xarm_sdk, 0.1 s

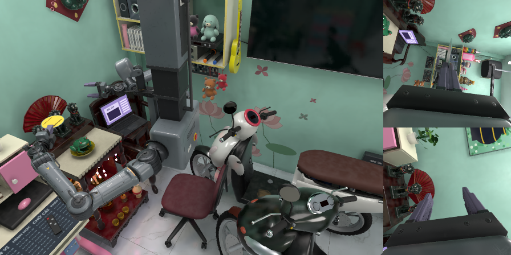R 670 -194 643, 96 28 0, 0 0 100, 70. L 624 203 649, 43 -90 0, 0 0 100, 0. Base. Camera -450 1018 1500, 26 -74 -62, -95 -31 -3
right.set_servo_cartesian([669.9, -194.1, 643.0, 89.9, -0.1, 106.1])
right.set_gripper_position(633)
left.set_servo_cartesian([623.6, 202.6, 649.4, 90.1, -0.2, 25.2])
left.set_gripper_position(2)
base.move(0.0, 0.0, 0.0)

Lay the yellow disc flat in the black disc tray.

right.set_servo_cartesian([669.9, -194.1, 662.7, 89.9, 0.0, 106.1])
left.set_servo_cartesian([623.6, 202.7, 668.4, 90.1, -0.1, 25.3])
left.set_gripper_position(0)
base.move(0.2, 0.0, 0.0)
